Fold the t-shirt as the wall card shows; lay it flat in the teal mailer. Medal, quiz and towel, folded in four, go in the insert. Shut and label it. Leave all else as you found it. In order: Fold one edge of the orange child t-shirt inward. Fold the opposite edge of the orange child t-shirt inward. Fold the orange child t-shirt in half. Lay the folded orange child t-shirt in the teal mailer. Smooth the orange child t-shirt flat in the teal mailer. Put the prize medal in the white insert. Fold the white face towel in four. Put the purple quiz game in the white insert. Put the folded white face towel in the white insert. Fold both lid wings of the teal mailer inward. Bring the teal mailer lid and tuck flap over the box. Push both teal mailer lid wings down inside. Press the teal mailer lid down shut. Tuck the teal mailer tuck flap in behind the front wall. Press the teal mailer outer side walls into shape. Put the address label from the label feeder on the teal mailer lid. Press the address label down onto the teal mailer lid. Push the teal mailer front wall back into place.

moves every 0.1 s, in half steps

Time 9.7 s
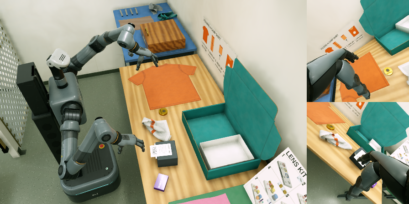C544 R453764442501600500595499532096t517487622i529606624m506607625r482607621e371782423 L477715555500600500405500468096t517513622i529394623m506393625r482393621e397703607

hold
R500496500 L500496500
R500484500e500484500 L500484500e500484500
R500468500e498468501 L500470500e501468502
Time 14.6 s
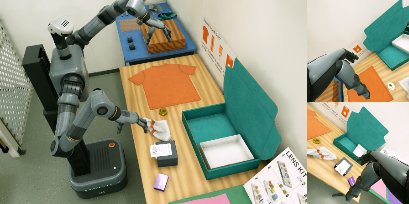C544 R461717436501600500598499522096t517487622i529606623m506607625r482607621e377734425 L496668546500600500403500477096t517513622i529394623m506393625r482393621e422656606

hold
hold
hold
L498500501
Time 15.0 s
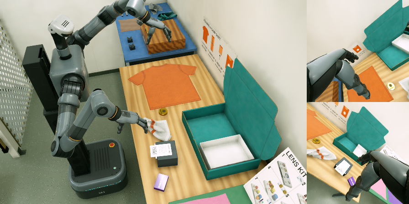C544 R461717435501600500598499522096t517487622i529606623m506607625r482607621e377734425 L496668546500600500403500477096t517513622i529394623m506393625r482393621e422656606

L500506497496502501500
L504514492487502502500
L505522487481504504500
L504528482473504507500e509522526
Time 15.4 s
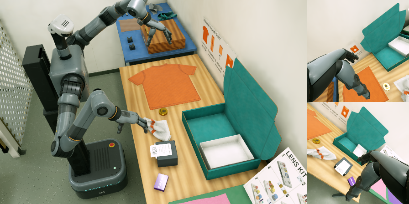C544 R461717435501600500598499522096t517487622i529606623m506607625r482607621e377734425 L497671544499600492402497479096t517513622i529394623m506393625r482393621e423659608

L502532479466504507500e509526533
L499536474458502510500e512534541
L495536472450502516500e511542546
L491534470442500519500e510548552
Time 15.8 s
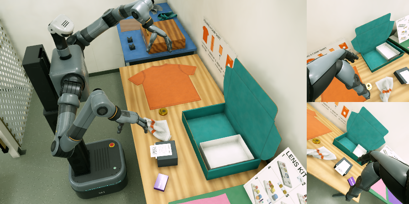C544 R461717435501600500598499522096t517487622i529606623m506607625r482607621e377734425 L496678537490592462403484485096t517513622i529394623m506393625r482393621e426665616

L486528473436494523500e507558559
L481518477429490531500e504562561
L480510485422486538500e497570566
L483500497416482545500e491576567
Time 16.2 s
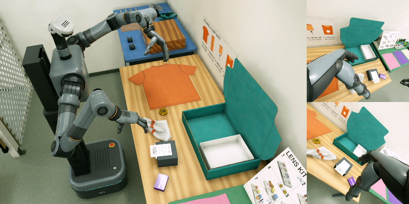C544 R461717435501600500598499522096t517487622i529606623m506607625r482607621e377735425 L492682530478557421410457494096t517513622i529394623m506393625r482393621e426679630

L488490514414476551500e483578569
L495484531411472561500e470582572
L505484553408466570500e463586568
L519492575409462579500e453582568
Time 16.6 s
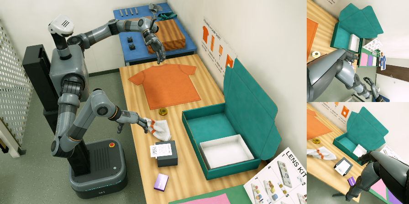C544 R461717435501600500598499522096t517487622i529606623m506607625r482607621e377734425 L491677533485496401431429514096t517513622i529394623m506393625r482393621e420696645

L531510598409460586500e437580567
L540536616409456594500e429576563
L543566629411452600500e421566558
L538604637415450605500e414564551
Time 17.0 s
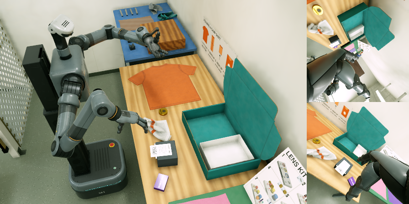C544 R461717436501600500598499522096t517487622i529606623m506607625r482607621e377735425 L502682561548440436480422559096t517513622i529394623m506393625r482393621e405712659

L524640637418448609500
L500674632421446613500
L470694624427444611500e404528534
L445694620428440610500e402520528
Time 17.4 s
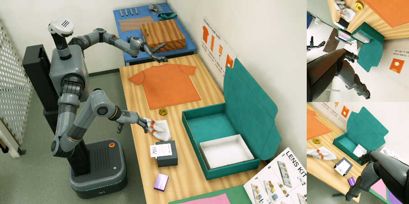C544 R461717436501600500598499522096t517487622i529606623m506607625r482607621e377735425 L504719592599484495499462593096t517513622i529394623m506393625r482393621e385721667

L428670612426436604500e410504522
L422632602429436590500
L423598589434436573500
L424578576441436562500
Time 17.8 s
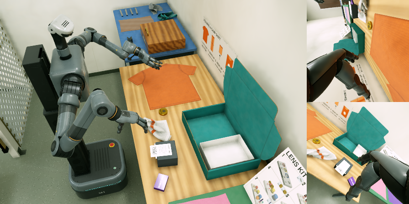C544 R461717436501600500598499522096t517487622i529606623m506607625r482607621e377735425 L487752616579555528464504593096t517513622i529394623m506393625r482393621e366720671

L425566563446436555500
L424558552453438551500
L424550542458442544500e458470503
L428542534463444541500e465466503
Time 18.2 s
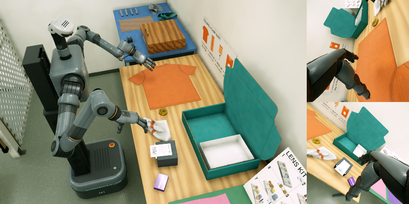C544 R461717435501600500598499522096t517487622i529606623m506607625r482607621e377734425 L469767628537589527423513563096t517513622i529394623m506393625r482393621e355715672

L432536526468448538500
L437532518473452534500
L442528514476456529500
L448522510481460526500
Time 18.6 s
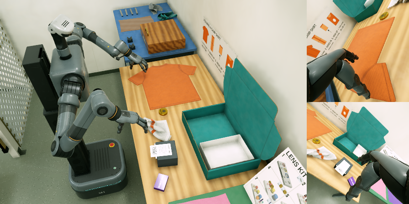C544 R461717435501600500598499522096t517487622i529606623m506607625r482607621e377734425 L454775632505599513404502528096t517513622i529394623m506393625r482393621e349709672

L454518508486466522500
L462514505488472518500
L471510504492476516500
L478508501495482511500
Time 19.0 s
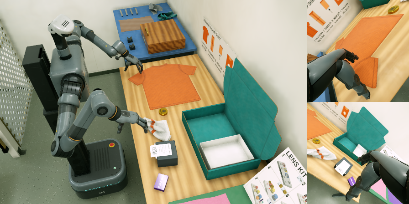C544 R461717435501600500598499522096t517487622i529606623m506607625r482607621e377734425 L445778632489599502401489506096t517513622i529394623m506393625r482393621e346705672

L486506500497490507500
L493502500498496504500
hold
hold
